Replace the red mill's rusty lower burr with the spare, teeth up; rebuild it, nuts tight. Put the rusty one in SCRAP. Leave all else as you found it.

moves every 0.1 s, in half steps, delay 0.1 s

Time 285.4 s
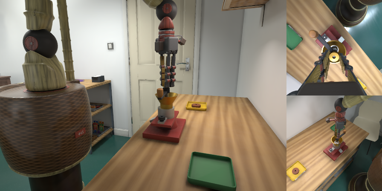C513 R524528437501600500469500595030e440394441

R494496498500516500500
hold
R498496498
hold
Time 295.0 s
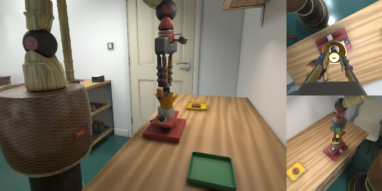C513 R523528437501600500568499573030e440394441

R496498498500598500500
R496498498500626500500
R496498498500628500500
R496498498500630500500
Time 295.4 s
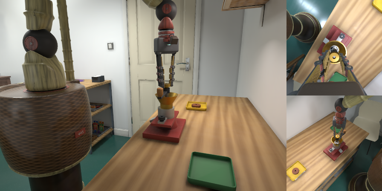C513 R524529437501600500600499507030e440394441

R496498498500630500500
R494498498500630500500
R494498498500630500500
R494498498502630500500
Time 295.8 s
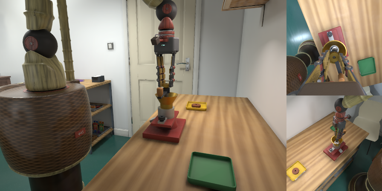C513 R524529437501600500567499426030e440394441

R494498498502628500500
R494498498500628500500
R494498500500630502500
R494498500502630502500
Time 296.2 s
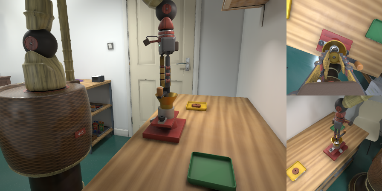C513 R524529437501600500485500401030e440394441

R494498500502630500500
R494498500502630500500
R494498500502630500500
R496498500502630500500
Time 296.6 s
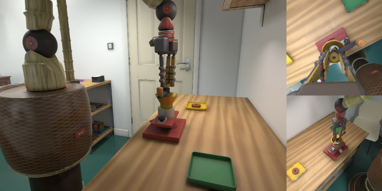C513 R524529436501600500413501450030e440394441

R496498500502628500500
R496498500500628500500
R496498500500628500500
R496498500500628500500
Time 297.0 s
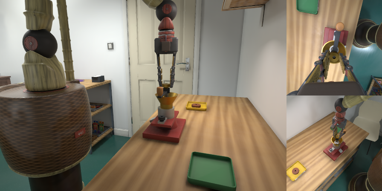C513 R523529436501600500407501536030e440394441

R496498500500628500500
R496498500500630500500
R496498498500622500500
R494498498500582500500
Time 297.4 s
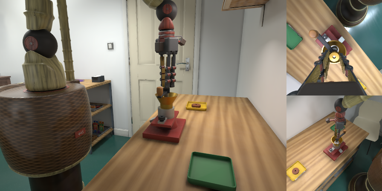C513 R523529437500600500468500595031e440394441

hold
R496498498500508500500
hold
hold
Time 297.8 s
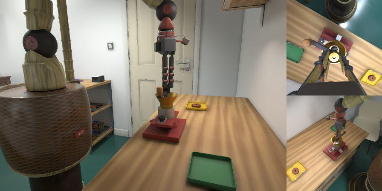C513 R524529437501600500482500598030e440394441

R496498498500502500510
hold
hold
R496498498500500500500
hold
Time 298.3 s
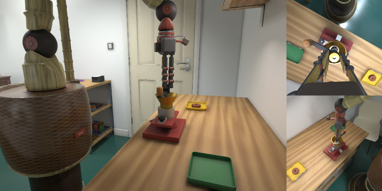C513 R523529436501600500483500598040e440395441

hold
R498484500500500500540
R496466500500500500540
R496438500500500500540
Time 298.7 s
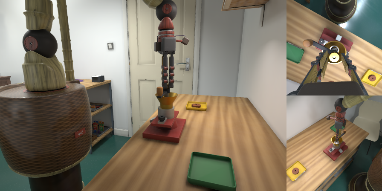C513 R523527437501600500483500598050e439394441

R490416500500500500540
R482402500500500500540
R468400499500500500540
R452412501500500500540
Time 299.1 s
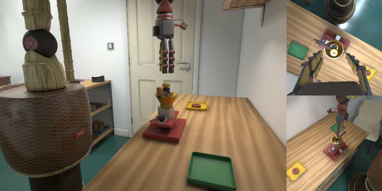C513 R520509437501600500483500598085e428387441

R440426501500500500540
R442444503500500502538
R454464501
R472482499
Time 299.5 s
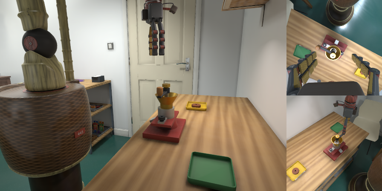C513 R510497437501600500483501599120e414382442

R486492500
hold
hold
R496498498
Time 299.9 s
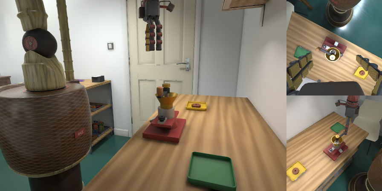C513 R508496437500600500483500598132e413382442

hold
hold
hold
R496498498
hold
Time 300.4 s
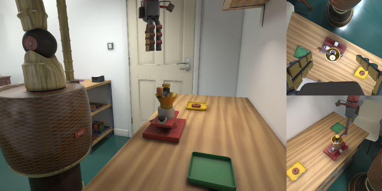C513 R508497437500600500483500598132e413382442

hold
hold
hold
hold
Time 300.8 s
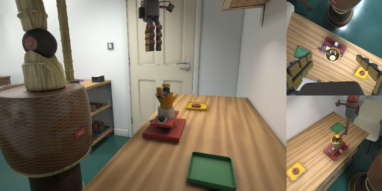C513 R508497437500600500483500598132e413382442

done
